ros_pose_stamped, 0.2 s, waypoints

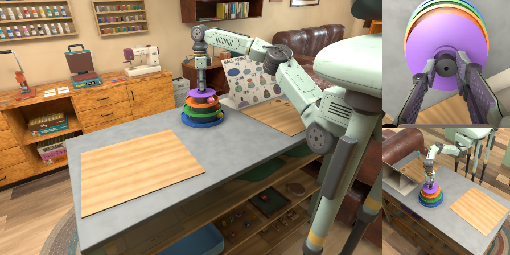R 819 162 185, 0 0 -100, 89 -45 -1, 30. Base. Camera -119 620 521, 81 -33 -48, -41 -91 -6
pose: {position: {x: 0.8194, y: 0.1621, z: 0.1847}, orientation: {x: -0.852, y: -0.523, z: 0.001, w: 0.003}}
gripper: {position: 0.0298}
base: {forward: 0.0000, left: 0.0000, turn_left: 0.000}

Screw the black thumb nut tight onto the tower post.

pose: {position: {x: 0.8194, y: 0.1619, z: 0.1848}, orientation: {x: -0.879, y: -0.476, z: 0.001, w: -0.002}}
gripper: {position: 0.0009}
base: {forward: 0.0000, left: -0.0001, turn_left: 0.000}
